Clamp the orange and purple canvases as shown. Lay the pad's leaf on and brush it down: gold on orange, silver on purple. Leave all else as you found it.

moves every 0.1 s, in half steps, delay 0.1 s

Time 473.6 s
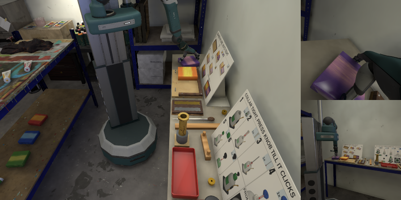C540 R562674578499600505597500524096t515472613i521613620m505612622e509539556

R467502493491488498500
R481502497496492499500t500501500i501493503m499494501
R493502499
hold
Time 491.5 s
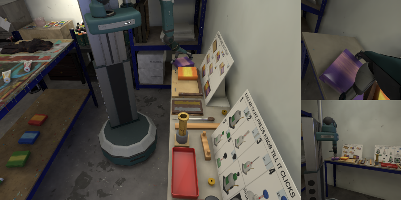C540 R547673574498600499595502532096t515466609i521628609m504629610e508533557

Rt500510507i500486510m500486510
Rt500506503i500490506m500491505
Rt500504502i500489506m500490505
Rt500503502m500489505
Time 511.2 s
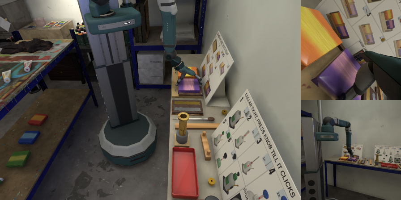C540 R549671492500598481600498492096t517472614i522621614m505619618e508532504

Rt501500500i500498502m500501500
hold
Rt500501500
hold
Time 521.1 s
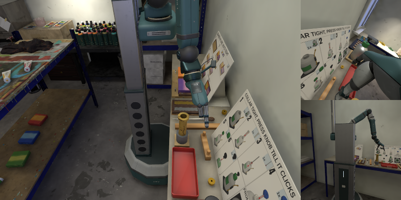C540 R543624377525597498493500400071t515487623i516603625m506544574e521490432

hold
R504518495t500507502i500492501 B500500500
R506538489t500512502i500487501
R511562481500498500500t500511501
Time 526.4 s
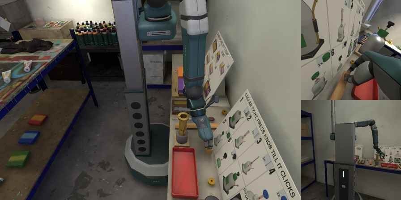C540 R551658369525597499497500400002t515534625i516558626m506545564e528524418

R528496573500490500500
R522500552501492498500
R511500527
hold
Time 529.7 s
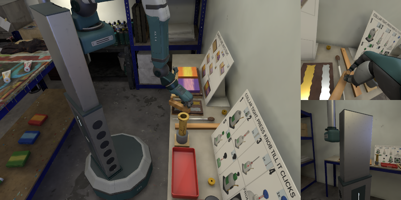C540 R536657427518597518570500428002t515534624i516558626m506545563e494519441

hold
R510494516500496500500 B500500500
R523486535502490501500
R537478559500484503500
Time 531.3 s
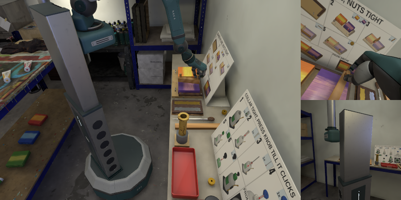C540 R561650486500598522596506471002t516534625i516558626m506545563e502515479

R514516602500480503500
R510514581500484503500
R507510558502490501500
R503506531500494500500
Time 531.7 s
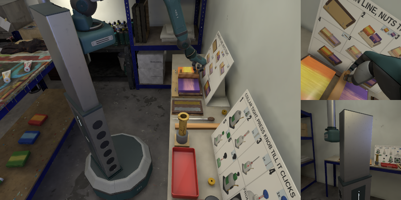C540 R564653506495598521599508485002t516534625i516558626m506545563e502520490

R500502513
hold
hold
R496504502500498500500
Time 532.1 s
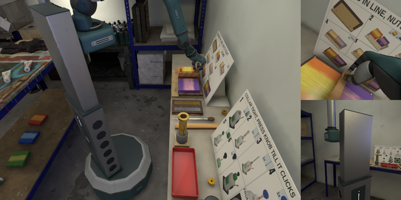C540 R564654509494598521599508488002t516534625i516558626m506545563e502521493

R495508503497496500500
R496508502
R499502502499498502500
R500500500
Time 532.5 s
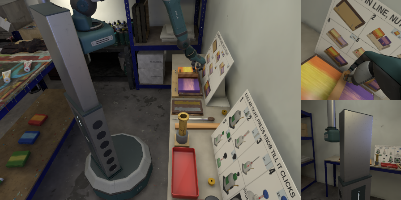C540 R563656510494598519599508490002t516534625i516558626m506545563e502522493

hold
hold
hold
R500500500499498502500
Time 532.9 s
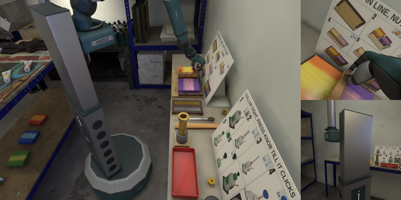C540 R563656510493598519599509490002t516534625i516558626m506545563e502522493

hold
R500502500
R500508500
R500514500
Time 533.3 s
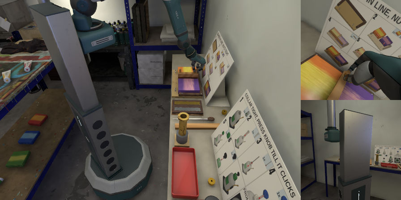C540 R563656510492598518599509491002t516534625i516558626m506545563e503522493

R500520500
R500524500
R500528500
R500530500
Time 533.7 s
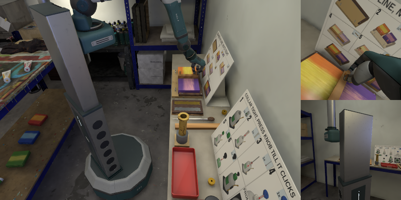C540 R564660510492598518599509491002t516534625i516558626m506545563e503526493

R501526498
R503518500
R503510500
R500504500
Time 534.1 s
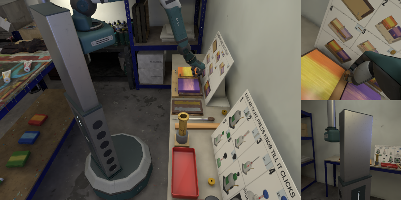C540 R564665509492598518599510491002t516534625i516558626m506545563e504531493

hold
hold
R502500501
R504500501
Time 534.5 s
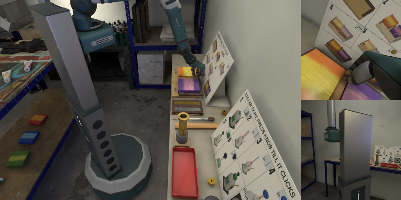C540 R564665509492598518599509491002t516534625i516558626m506545563e504531493

hold
R504500501
hold
hold
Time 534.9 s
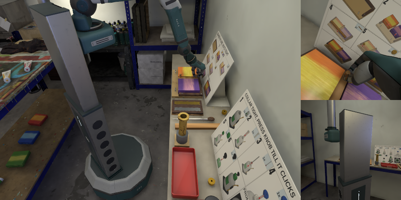C540 R564665509492598518599509491002t516534625i516558626m506545563e504531493

Rt501507498i501496499
Rt500502499i500498499
Rt500499500i500501500
Rt500497500i499503500
Rt500496500i499505500
Rt500492500i499509500m500498503
Rt500494499m500499503
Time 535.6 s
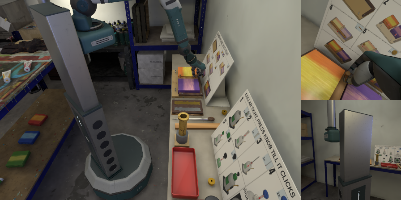C540 R565665510492598518599509491008t515530625i515560626m506545563e504531493

Rt500497499i500504500m500499507
Rt500501500m500500506
Rm500500504
Rt500501500m500500502
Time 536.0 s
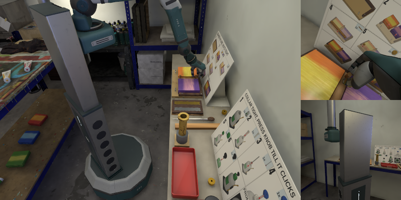C540 R565665510492598518599509491015t515525624i515567626m507543570e504531493

Rm500500502
hold
Rm500500502
Rm500500502
R500498500
R500482500
R498466496
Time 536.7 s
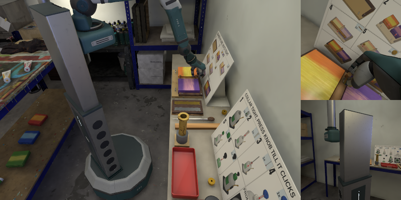C540 R565665510492598518599509491014t515526624i515567626m507543574e504531493

R487454479501504498500
R472454456503510497500
R458466429504518493500
R448482412505522491500
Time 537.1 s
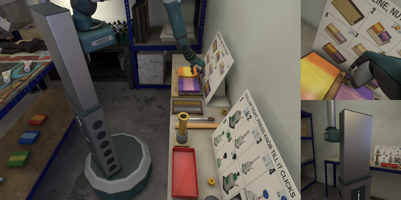C540 R562657505494598519599508487014t515526624i515567626m507543574e503522490

R440490403505526491500
R440490400504526493500
R438490399504526493500
R439490398502528491500
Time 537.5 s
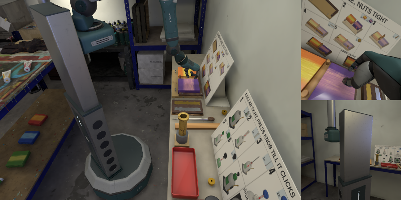C540 R551654487504597523596503471014t515526624i515567626m507543574e502516480

R438492399503530490500
R438492399503530490500
R438494399502532491500
R438498399502532488500
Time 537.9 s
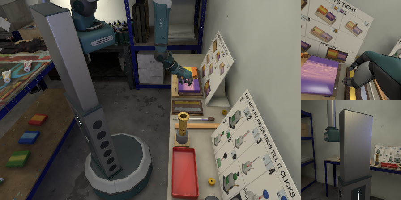C540 R539652467516596523587497451014t515526624i515567626m507543574e501515466

R438502399502534488500
R438506399502534488500
R438508399500534487500
R437512401499536486500
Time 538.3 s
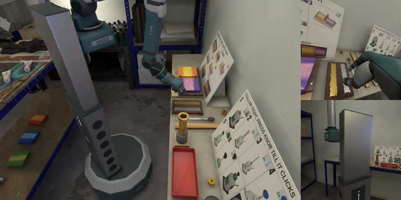C540 R527651446529594519573492432014t515526624i515567626m507543574e497518450

R438514402499536486500
R437516404499536486500
R440514406497534487500
R444514411497532487500
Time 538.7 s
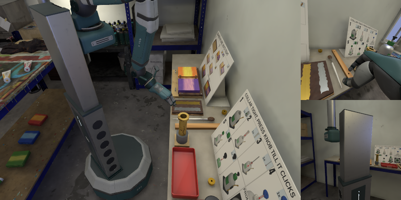C540 R515654427542590510552485416014t515526624i515567626m507543574e491526433

R454512428498526490500
R466508451498518493500
R481504473498510496500
hold
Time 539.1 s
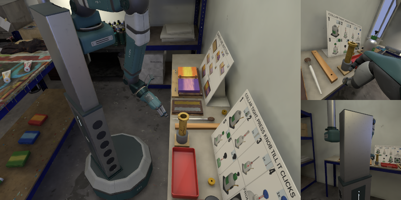C540 R506656412549587501534481408014t515526624i515567626m507543574e483532422

R498500496
hold
hold
hold
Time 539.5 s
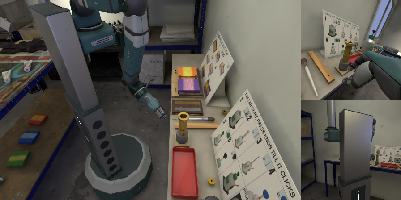C540 R505656411550587499533480408014t515526624i515567626m507543574e482532421

B503500499
B511500496
B523500493
B535500489
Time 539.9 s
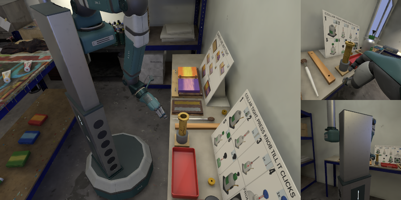C540 R506656411550586499532480407014t515526624i515567626m507543574e483532422

B546499486
B555499483
B562499482
B566499481
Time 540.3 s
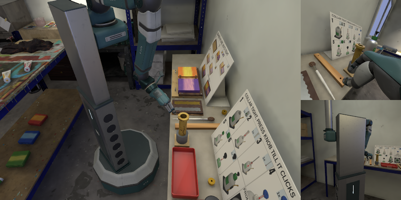C540 R519656420550587497528480406014t515526624i515567626m507543574e495532430

R500500500 B569499478
B568499479
B565499479
B560499481
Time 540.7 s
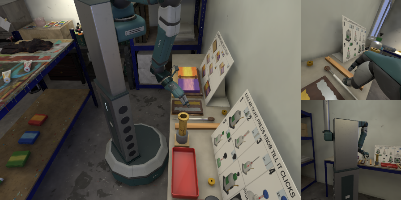C540 R538656432550587494523480405014t515526624i515567626m507543574e514532443

B553499483
B543499487
B533500490
B520500495
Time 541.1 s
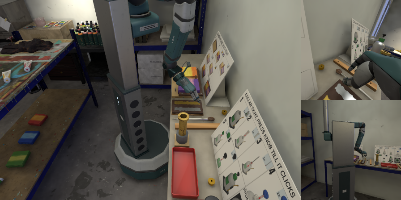C540 R552656439549587491518480404014t515526624i515567626m507543574e530532452

hold
hold
R497500495t500499500i500501500 B500500500
R497508482500504497500t500492500i500508500
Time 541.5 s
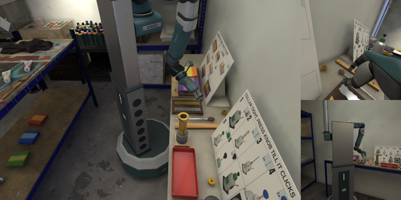C540 R554656440549587491517480404014t515526624i515567626m507543574e534532454

R498516462498508496500
R494526435496514492500
R488534414496518489500
R487538406495520488500
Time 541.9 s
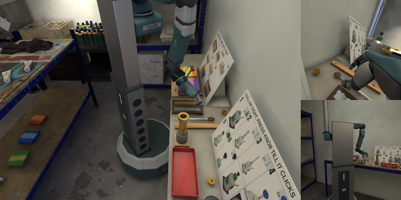C540 R553660430552584486509478403025t515519624i515575626m507543574e531536451

R490536409493518489500
R489528426496514492500
R489520447497510495500
R492510472
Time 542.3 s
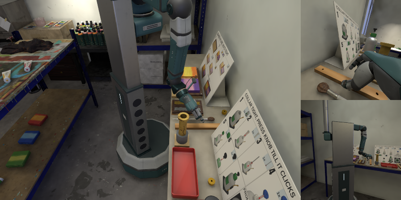C540 R552667413556580478497475403026t515518624i515575626m507543574e524545447

R496504489
hold
hold
R499514502
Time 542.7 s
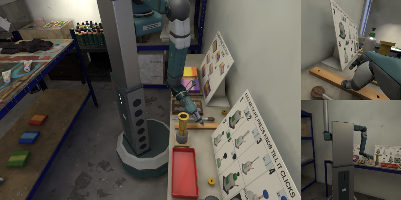C540 R552668411556579476495474404026t515518624i515575626m507543574e523547446

R500528503
R502534504500500497500
R502532501
R500528500
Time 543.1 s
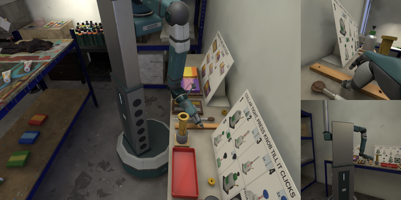C540 R552673411557579476495474404026t515518624i515575626m507543574e523552447

R500524500
R499514502
hold
hold
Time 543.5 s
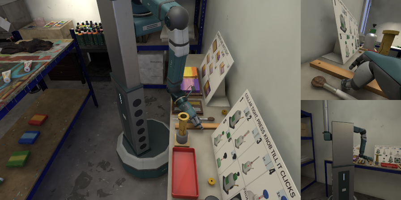C540 R552677411557579476495474404024t517520624i515575626m507543574e523556448

R500504497t497497501
Rt498503501i500494500
Rt498504500
Rt498505500i500494500
Rt498505500i500494500
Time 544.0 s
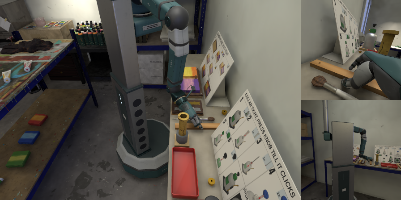C540 R552677412557579476495475403020t517522625i515571626m507543574e523556448

Ri500494500
Rt498504500i500499500
Rt498504498i501494498
Rt499512497i502486496m500500497
Rt499519494i503478493
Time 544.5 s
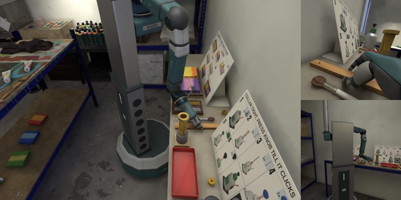C540 R552677411557579476495474404014t517526624i515568626m507543574e523557448

Rt500521494m500500497
Ri503479493m500500497
Rt500521493m500500497
R500504500502500501500t500519494m500500497
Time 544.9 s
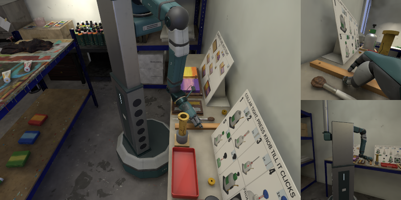C540 R552676411557578475495474404009t517529624i516562625m507543570e523557448

R500504500m500500497
hold
Rm500500497
hold
Rt500514496i502487496
Rt500505499i501495499m500500501
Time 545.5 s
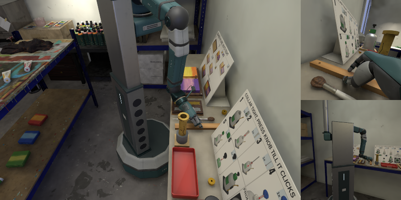C540 R552676411557579475495474404009t518529624i517563625m507543565e522556447

Rt500499500i500501500
Rt500497500i500503500
Rt499495500i499506500m500500501
Rt498490500i498512501m500500504
Rt498492500i498514501m500500506
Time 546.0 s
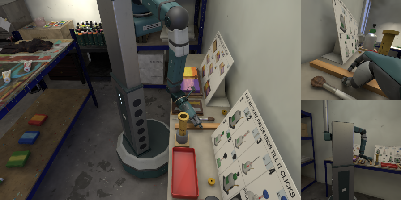C540 R552677411557579476495474404014t518525624i517564624m507543566e522556447

Rt498494500i498512500m499500506
Rt497494500i499503500
Rt497494500i500498500m500500502
Rt496493500
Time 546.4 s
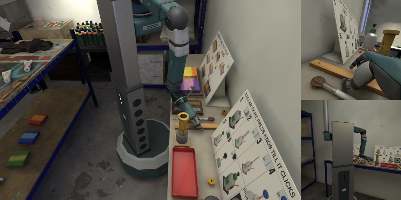C540 R552677411557579476495474404024t517522624i515579625m506543573e522556447

Rt496493501m500500501
Rt495492501
hold
R499504502t495492501
Rt497496501
R500504500505500504500t498503500i500495499m500500499
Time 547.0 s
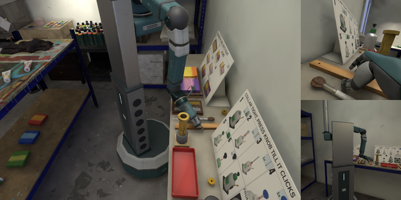C540 R552677411557579476495474404024t517520624i515576625m506543574e522556447

R501502498509500505500t499509498i501488498m500500497
R501502496512500505500t499514497i501485497
R501500496512500505500t499496501i500503501m500501502
R500498497507500504500t499492502i499507502m500500502
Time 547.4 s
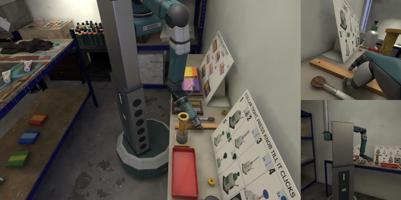C540 R552677411555582481495480402014t516526623i516567624m506543571e523554447

Rt499492501i499508501m500500502
Ri500503500m500500501
Ri500500499
Rt499505500i500495500
Ri500496500
